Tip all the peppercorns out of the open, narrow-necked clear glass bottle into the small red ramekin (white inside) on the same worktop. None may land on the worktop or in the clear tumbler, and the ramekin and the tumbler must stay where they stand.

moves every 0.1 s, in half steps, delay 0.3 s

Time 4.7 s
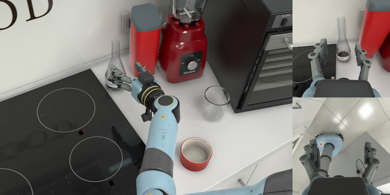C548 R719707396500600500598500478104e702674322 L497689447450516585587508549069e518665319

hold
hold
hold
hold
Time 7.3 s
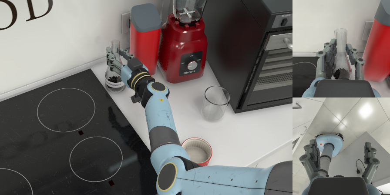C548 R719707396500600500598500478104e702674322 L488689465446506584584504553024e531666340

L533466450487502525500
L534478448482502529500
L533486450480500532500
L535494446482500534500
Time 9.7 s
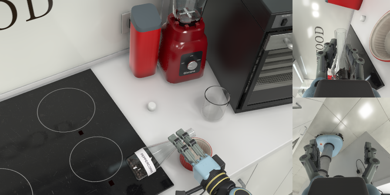C548 R719707396500600500598500478104e702674322 L534698390442502582514599508024e544676269

L500502500485502521500
L500496500486500519500
L503496499491500515500
L503498499495500509500
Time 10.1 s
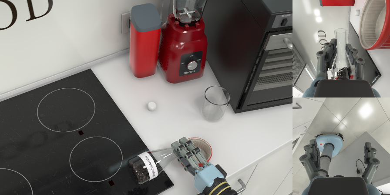C548 R719707396500600500598500478104e702674322 L535703388442500582497600498024e548677268

hold
L500498500499500502500
L500498500501500503500
hold
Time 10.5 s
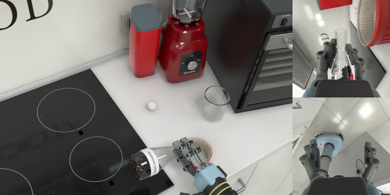C548 R719707396500600500598500478104e702674322 L536702388442500582487599491024e548677268

hold
hold
hold
hold
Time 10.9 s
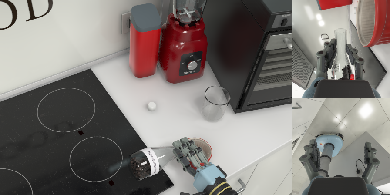C548 R719707396500600500598500478104e702674322 L536702388442499582486599491024e548677268

hold
hold
L502500501494500510500
L503502502488500521500
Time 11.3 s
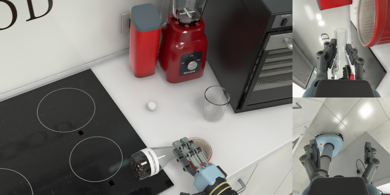C548 R719707396500600500598500478104e702674322 L536702388442499582486599491024e548677268

L505502503485500524500
L507502504485500521500
L507502504487500518500
L507500504490502517500
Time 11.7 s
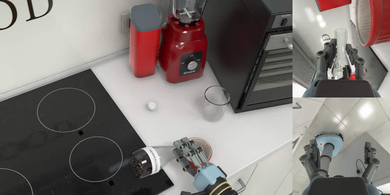C548 R719707396500600500598500478104e702674322 L536703389442499581479597487024e549678269

L506498501491502515500
L504498500492500514500
L503498502494500510500
L503498502495500509500
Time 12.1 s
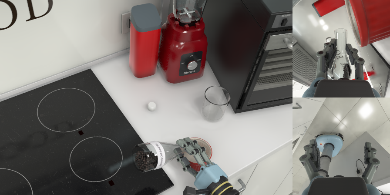C548 R719707396500600500598500478104e702674322 L537703390442498582466591478024e551679270

L502498501496500507500
L500498500496500507500
L500498500496500507500
L502498501496500507500
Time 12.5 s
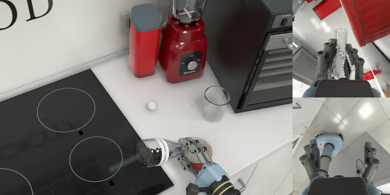C548 R719707396500600500598500478104e702674322 L538703390443498582460588474024e552679270

L503498499497500505500
L503500499497500505500
L502500501497500505500
L502498501497500505500
